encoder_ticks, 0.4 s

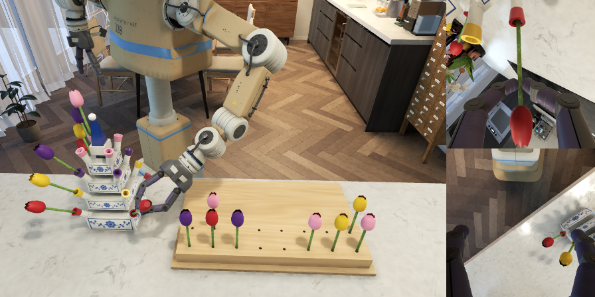R joints 116 -16 -90 87 -84 26 104, 282 37 340, 0 0 -100, 0 100 0, 126, tips 0 -74 146, 0 74 147. L joints 30 85 -83 95 21 3 37, 428 501 158, 83 -21 -52, -21 73 -65, 1, tips 0 9 146, 0 -9 147. Torso joints 742. Base. Camera 678 1019 714, -59 -57 -57, -69 73 0
3371,1868,1027,3038,1092,2338,3234,126,0,-74,146,0,74,147,2391,3010,1100,3129,2284,2079,2467,1,0,9,146,0,-9,147,742,0,0,2048

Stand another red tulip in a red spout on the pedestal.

3371,1868,1027,3038,1092,2338,3234,126,0,-74,146,0,74,147,2371,2971,1091,3127,2312,2048,2445,0,0,3,144,0,1,143,743,0,0,2048
